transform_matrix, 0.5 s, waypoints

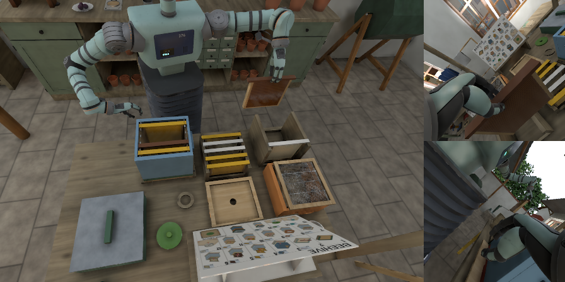R 223 -261 168, 8 47 -88, 15 87 48, 30, tips 12 17 105, 18 60 105, 4 60 106. L 478 291 448, 0 1 -100, -97 25 0, 15, tips 13 -27 104, 18 -54 105, 3 -54 105. Base. Camera 995 -264 985, -49 29 -82, 41 91 8
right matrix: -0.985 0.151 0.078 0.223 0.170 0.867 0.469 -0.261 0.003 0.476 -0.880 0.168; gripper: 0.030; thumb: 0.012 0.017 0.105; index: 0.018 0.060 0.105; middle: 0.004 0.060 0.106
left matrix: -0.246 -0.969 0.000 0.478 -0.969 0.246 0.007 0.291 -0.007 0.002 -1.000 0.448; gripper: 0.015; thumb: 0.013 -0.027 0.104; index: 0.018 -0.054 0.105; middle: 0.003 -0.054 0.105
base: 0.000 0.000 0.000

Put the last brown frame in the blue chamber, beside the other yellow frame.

right matrix: -0.985 0.151 0.079 0.223 0.170 0.866 0.471 -0.262 0.003 0.477 -0.879 0.168; gripper: 0.031; thumb: 0.013 0.017 0.105; index: 0.017 0.060 0.105; middle: 0.004 0.061 0.106
left matrix: -0.254 -0.967 0.002 0.451 -0.967 0.254 -0.002 0.096 0.001 -0.003 -1.000 0.443; gripper: 0.000; thumb: 0.014 -0.042 0.098; index: 0.018 -0.044 0.102; middle: 0.003 -0.048 0.103
base: 0.000 0.000 0.001
